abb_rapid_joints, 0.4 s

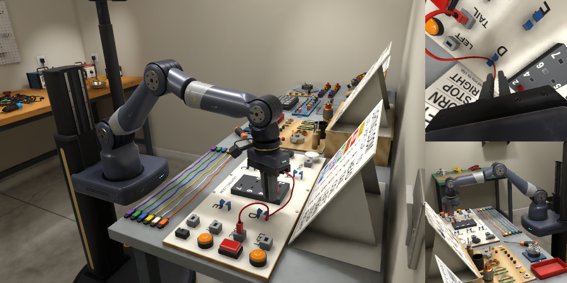R joints 9 58 37 -2 80 -69, 698 -105 72, 9 -5 -99, -87 48 -10, 12. Torso joints 440. Base. Camera 924 -781 511, -46 81 -37, 88 48 -6
MoveAbsJ [8.7,57.8,37.2,-2.1,79.6,-69.4], vmax, fine, tool0;
g_MoveTo 12.3;
Set_torso [439.6];
Set_base [0.0,0.0,0.0];

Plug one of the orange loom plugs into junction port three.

MoveAbsJ [8.2,57.5,36.2,-3.4,81.2,-69.4], vmax, fine, tool0;
Set_base [0.0,-0.1,0.0];
